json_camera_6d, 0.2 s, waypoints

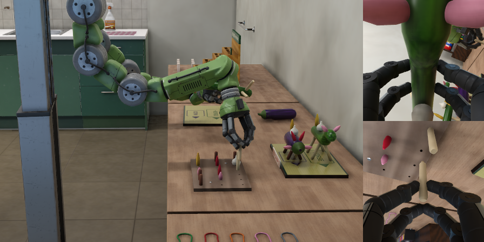R 195 71 1664, 22 96 -18, 90 -13 42, 6, tips 18 -11 146, 18 11 147, -18 4 146, -18 -6 146. L 150 -128 1972, 33 -6 -94, -17 98 -13, 28, tips 19 22 146, 18 -22 146, -18 -22 146, -18 22 146. Base. Camera 646, 0 -96 -27
{"right": {"position": [0.195, 0.071, 1.664], "rotation": [-0.381, 0.254, 0.889, 0.899, -0.125, 0.421], "gripper": 0.006, "thumb": [0.018, -0.011, 0.146], "index": [0.018, 0.011, 0.147], "middle": [-0.018, 0.004, 0.146], "ring": [-0.018, -0.006, 0.146]}, "left": {"position": [0.150, -0.128, 1.972], "rotation": [-0.927, -0.206, -0.314, -0.174, 0.977, -0.126], "gripper": 0.028, "thumb": [0.019, 0.022, 0.146], "index": [0.018, -0.022, 0.146], "middle": [-0.018, -0.022, 0.146], "ring": [-0.018, 0.022, 0.146]}, "base": [0.000, 0.000, 0.000]}

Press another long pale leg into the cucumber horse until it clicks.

{"right": {"position": [0.195, 0.023, 1.676], "rotation": [-0.425, 0.159, 0.891, 0.883, -0.146, 0.447], "gripper": 0.000, "thumb": [0.018, 0.001, 0.141], "index": [0.018, -0.008, 0.138], "middle": [-0.018, -0.012, 0.138], "ring": [-0.018, 0.008, 0.138]}, "left": {"position": [0.150, -0.128, 1.973], "rotation": [-0.927, -0.205, -0.314, -0.173, 0.977, -0.126], "gripper": 0.014, "thumb": [0.019, 0.000, 0.136], "index": [0.018, 0.010, 0.131], "middle": [-0.018, 0.009, 0.132], "ring": [-0.018, -0.010, 0.131]}, "base": [0.000, 0.000, 0.000]}
